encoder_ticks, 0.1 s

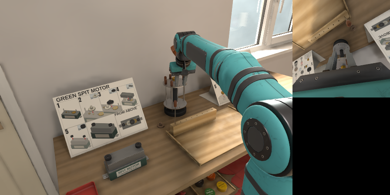R joints 12 -6 96 1 72 -1, 651 -128 268, 31 -6 -95, 20 98 0, 27. Base. Camera -115 295 651, 85 -27 -46, -34 -94 -8
2189,1980,3138,2054,2865,2036,27,0,0,2048

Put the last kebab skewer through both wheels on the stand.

2157,1921,3201,2062,2863,2034,27,0,0,2048
